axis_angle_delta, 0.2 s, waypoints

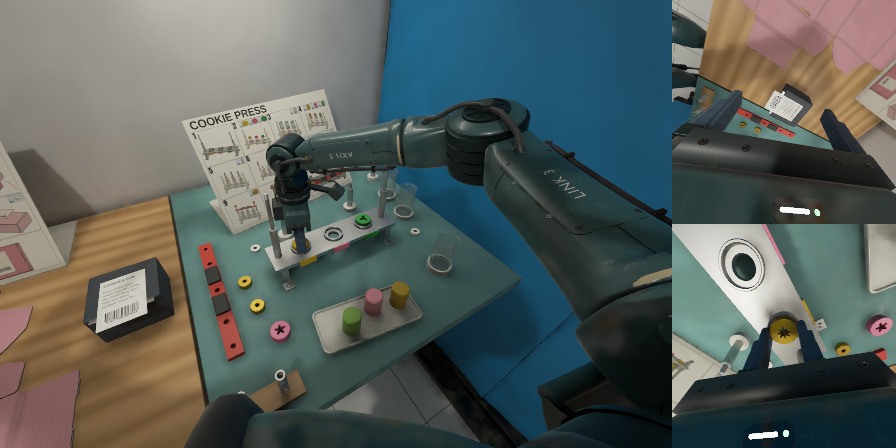R 549 -94 76, -1 -1 -100, -99 13 1, 35. L 431 340 296, 0 0 -100, 88 48 0, 110. Base. Head -19 41. Camera 109 -27 511, 71 -24 -66, -33 -95 0

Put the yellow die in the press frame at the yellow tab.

right position: 0.0 0.0 0.0; gripper: 5.1
base: 0.0 0.0 0.0
head: -0.2 0.0
